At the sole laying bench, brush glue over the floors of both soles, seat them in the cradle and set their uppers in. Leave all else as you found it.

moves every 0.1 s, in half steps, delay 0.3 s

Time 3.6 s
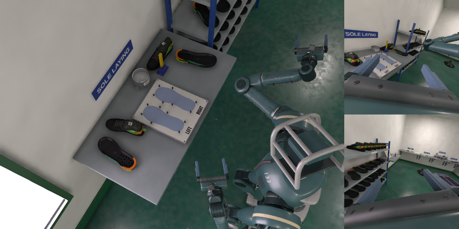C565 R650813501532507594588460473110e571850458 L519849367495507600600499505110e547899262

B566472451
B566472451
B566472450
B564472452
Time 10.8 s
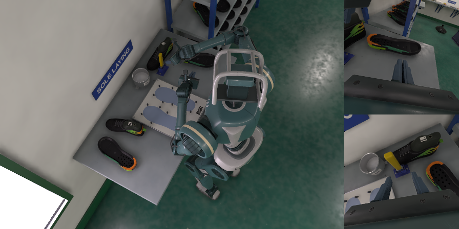C565 R476891525452581534561502579052e573849532 L511904509529546584595500468003e490906393

hold
R496502501
R479506502
R460510508500498500488
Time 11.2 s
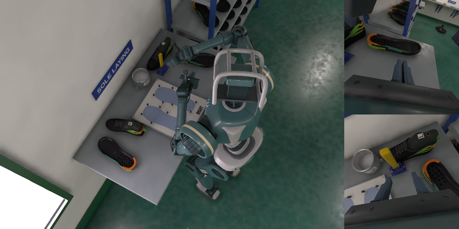C565 R476892525454582535561500579052e572849531 L511904509529546584595500468003e490906393

R441518513
R435526518500498500500
R445534518
R461536517500498500500
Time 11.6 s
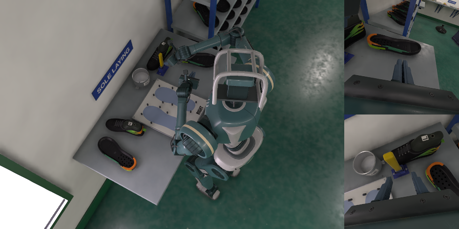C565 R469894526454582535560500580041e566850530 L511904509529546584595500468003e490906393

R474534515
R482528512500500500460
R491520508
R495508503
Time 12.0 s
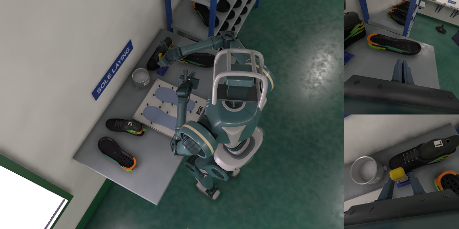C565 R459902530454582534559500580039e559853526 L511904509529546584595500468003e490906393

hold
hold
hold
R500482500 L497504517
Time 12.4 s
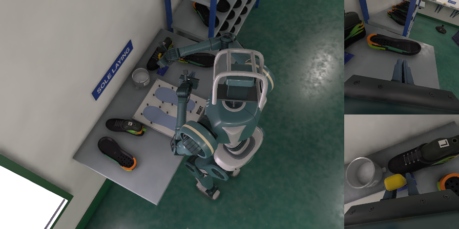C565 R458904531454582534559500580023e557854526 L511904509529546584595500468003e490906393

R500460500 L493508539
R500436500 L489514563
R496424498498498501500 L487518577
R474424486498488501500 L487516569
R453438474500478500500 L490510550
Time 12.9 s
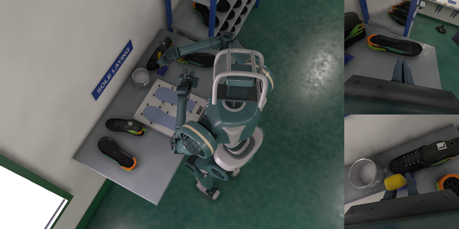C565 R458899531454582534559500580023e558851526 L510905514529546584595500468003e489904399

R435458462502470499500 L494504526
R424470455500466500500
R421478455500464500500
R424482455500464500500
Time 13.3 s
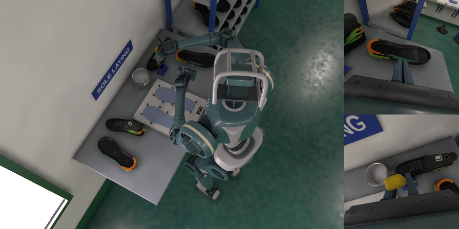C565 R452884527450582529551500586023e551845525 L508908527529546584595500467003e488900408

R426500456500466500500
R431522459501470502500
R451554470501480502500
R473574485500492500500
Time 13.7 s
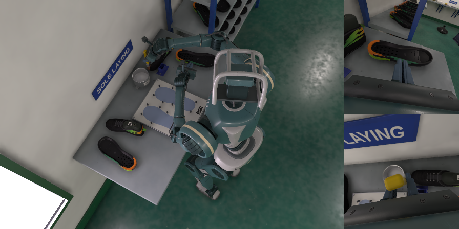C565 R436880517445582515527500596023e539843517 L508908528529546584595500468003e488900408

R487582492
R492570496
R495554496
R496538498
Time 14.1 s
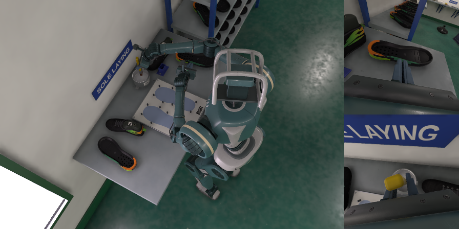C565 R426892512444582509515500599023e532849510 L508908528529546584595500468003e488900408

R499520498500498500500
hold
hold
R500498500
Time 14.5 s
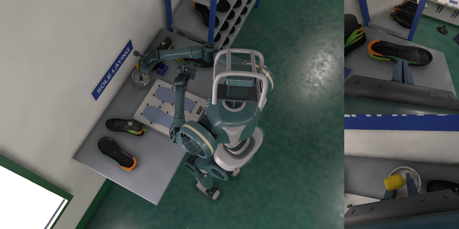C565 R425903511444582508515500599023e531853508 L508908528529546584595500468003e488900408

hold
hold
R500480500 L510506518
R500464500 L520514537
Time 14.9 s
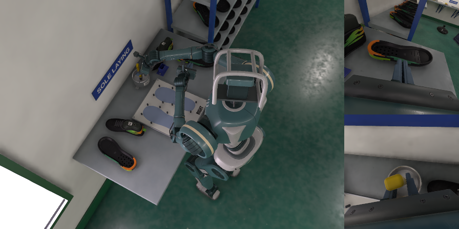C565 R425903511444582508515500599023e532853508 L508908528529546584595500468003e488900408

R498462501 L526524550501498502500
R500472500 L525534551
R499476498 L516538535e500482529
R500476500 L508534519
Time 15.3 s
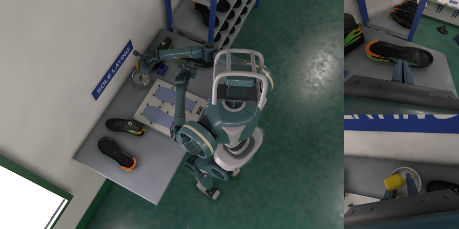C565 R425897511444582508515500599023e532850509 L511911534529546584595500468003e491898414

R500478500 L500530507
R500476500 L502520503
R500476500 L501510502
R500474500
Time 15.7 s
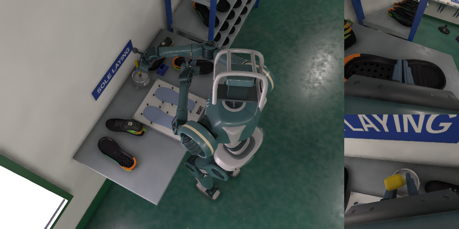C565 R425892511444582508515500599023e532848509 L514918539528546584595500468003e492895418

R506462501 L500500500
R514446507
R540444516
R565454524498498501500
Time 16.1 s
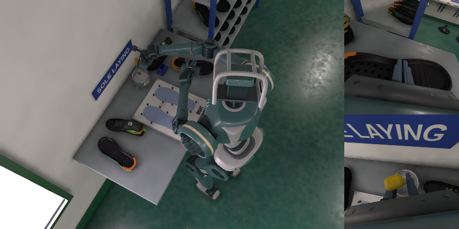C565 R425888511444582508515500599023e532845510 L514920539528546584595500468003e492895418

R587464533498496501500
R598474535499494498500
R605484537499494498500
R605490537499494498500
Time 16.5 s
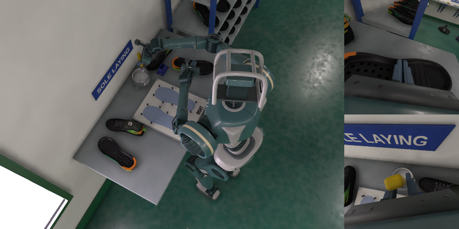C565 R437876516443582507513500599023e543842520 L514920539528546584595500468003e492895418

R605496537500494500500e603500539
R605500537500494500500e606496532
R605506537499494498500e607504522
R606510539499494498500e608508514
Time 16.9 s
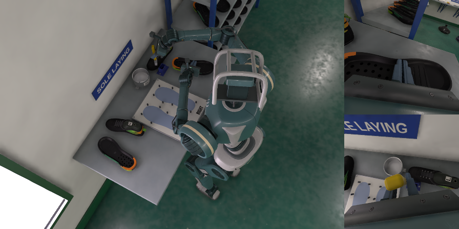C565 R457873523443582505510500600023e564842531 L514920539528546584595500468003e492895418

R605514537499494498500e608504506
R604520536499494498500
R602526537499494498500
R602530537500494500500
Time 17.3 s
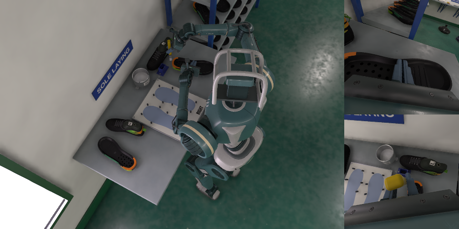C565 R481875532443582503505500600023e587843534 L514920539528546584595500468003e492895418

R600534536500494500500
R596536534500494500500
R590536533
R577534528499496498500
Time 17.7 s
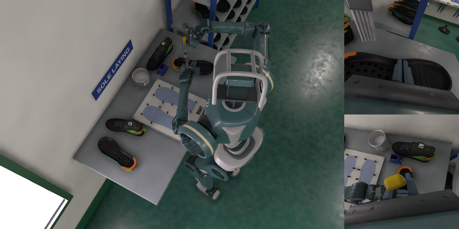C565 R500880539443582501501500600023e608843531 L514920539528546584595500468003e492895418

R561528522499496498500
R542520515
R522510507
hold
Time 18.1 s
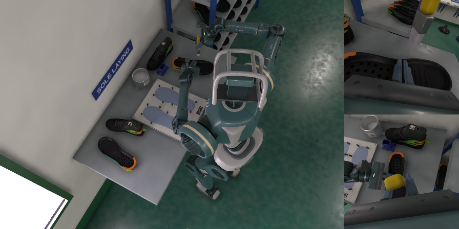C565 R519887546443582498498501600023e622841525 L514920539528546584595500468003e492895418

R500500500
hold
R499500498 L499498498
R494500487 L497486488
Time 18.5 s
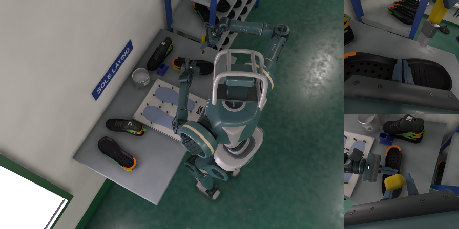C565 R521889547443582498498501600023e624841524 L514920539528546584595500468003e492895418

R488500472 L492474474
R482498452 L485466452
R477498441501500502500 L476468436500498500500
R477498445 L476488439
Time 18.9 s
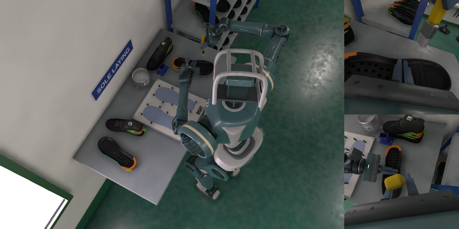C565 R520889544443582498498501600023e624841525 L513917537528546585595500468003e491897416

R482500459 L484510455501496497500
R491500480 L493526478
L498530497
L501526504
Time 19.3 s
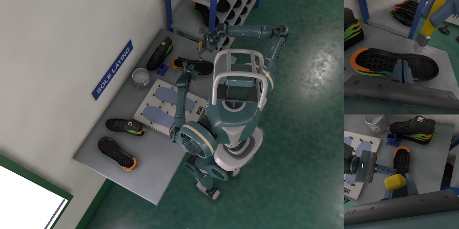C565 R516888534443582499498500600023e623842525 L509914526527546585595500470003e488902405

L499522503
L500522500
hold
hold
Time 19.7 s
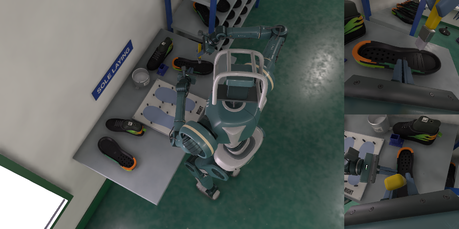C565 R516888532442582499498500600023e622842525 L509917525527543586596500471003e488902404

hold
R481510501 L500516500
R464520500 L500518500
R453536498e456516518 L497518499
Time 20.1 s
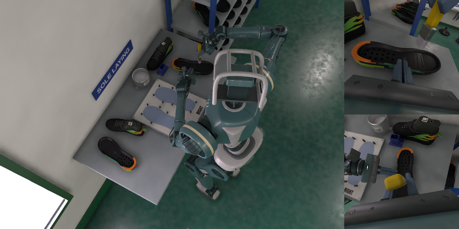C565 R516888532442582499498500600023e622842525 L509918525527543586596500471003e488903404

R456548496 L496520498
R473548492
R492542491
R500528493 L496520498494500502500
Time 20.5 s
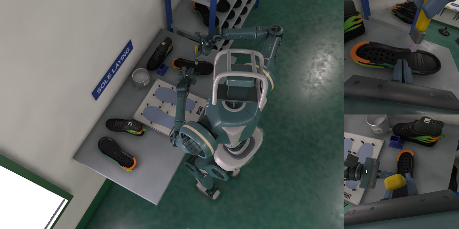C565 R509894532443582498498500600023e614845529 L509919525527543586596500470002e488902404

R498518494
hold
hold
hold
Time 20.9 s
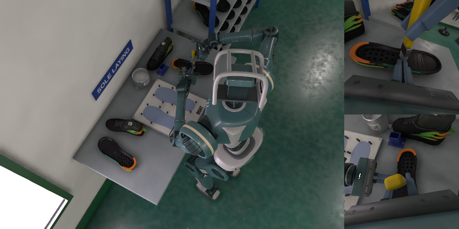C565 R506901530442582499498500600023e613848529 L509919525527543586595500470002e488902404

R499504503
R499508503
R517508496
R545508484502500499500
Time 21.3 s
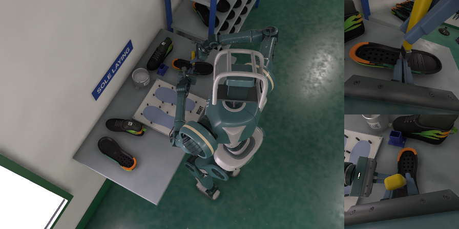C565 R506902530442582498498500600022e613848529 L509919525527543586595500470002e488902404

R569506477
R579506478
R580504482
R580500487
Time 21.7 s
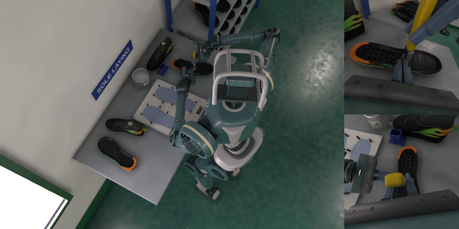C565 R512902528442581499498499600021e620846526 L509919525527544586595500470002e488902404

R571500508
R551506540
R511510553
R468514546
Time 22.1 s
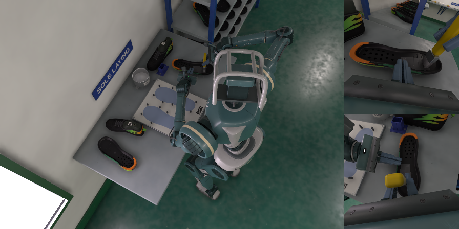C565 R528901525442581499498499600021e634838519 L509919525527544586595500470002e488902404

R435512529
R420508521
R417504513
R418504507
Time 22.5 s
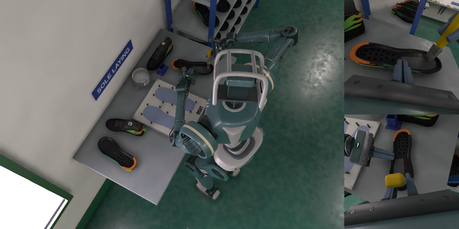C565 R527902533443582498498501600021e629841522 L509919525527544586595500470003e488902404

R436504505
R467504501
R506506498
R545506496
